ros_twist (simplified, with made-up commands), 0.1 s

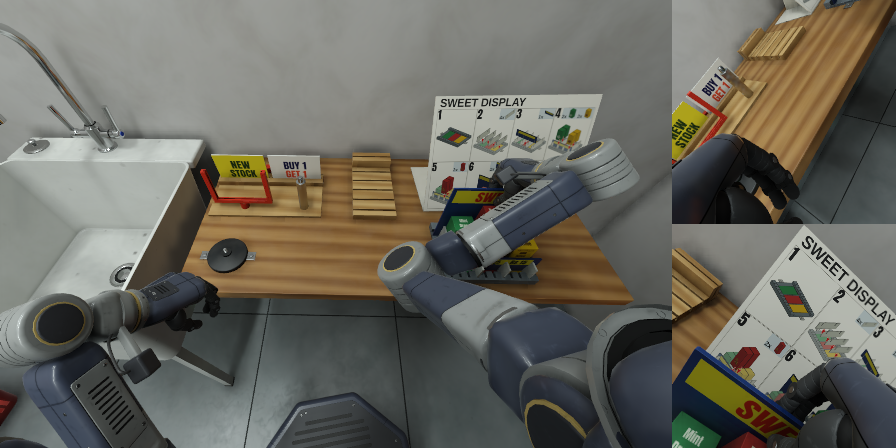R 483 -440 155, 9 -5 -99, 98 -17 10, 0, tips 15 39 124, 24 54 125, 6 54 126, -10 43 56, -22 42 51. L 332 200 102, 0 0 -100, -77 64 0, 14, tips 15 -32 124, 24 -61 126, 7 -60 125, -10 -40 66, -22 -40 59. Base. Camera 107 -12 615, 61 -10 -78, -16 -99 0

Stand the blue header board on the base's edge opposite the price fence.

right_twist: {linear: {x: 0.000, y: -0.001, z: 0.004}, angular: {x: 0.00, y: 0.00, z: 0.00}}
right_gripper: {position: 0.002}
right_thumb: {thumb_x: -0.001, thumb_y: -0.028, thumb_z: 0.007}
right_index: {index_x: 0.001, index_y: 0.025, index_z: 0.004}
right_middle: {middle_x: -0.002, middle_y: 0.015, middle_z: 0.004}
right_ring: {ring_x: 0.000, ring_y: 0.000, ring_z: 0.000}
right_little: {little_x: 0.000, little_y: 0.000, little_z: 0.000}
left_twist: {linear: {x: 0.000, y: 0.000, z: 0.000}, angular: {x: 0.00, y: 0.00, z: 0.00}}
left_gripper: {position: 0.014}
left_thumb: {thumb_x: 0.000, thumb_y: 0.000, thumb_z: 0.000}
left_index: {index_x: 0.000, index_y: 0.000, index_z: 0.000}
left_middle: {middle_x: 0.000, middle_y: 0.000, middle_z: 0.000}
left_ring: {ring_x: 0.000, ring_y: 0.000, ring_z: 0.000}
left_little: {little_x: 0.000, little_y: 0.000, little_z: 0.000}
cmd_vel: {linear: {x: 0.000, y: 0.000}, angular: {z: 0.00}}
